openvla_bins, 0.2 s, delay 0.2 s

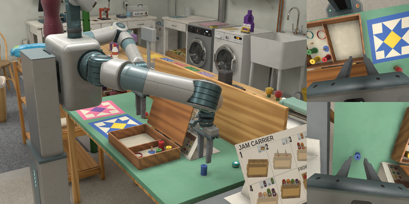R 233 255 1743, 0 94 34, -51 -29 81, 47. L -69 68 2094, 0 94 34, -50 -29 81, 43. Base. Camera 913, 0 -94 -34

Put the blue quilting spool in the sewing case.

128 142 133 128 129 129 94 128 128 128 128 128 128 86 128 128 128
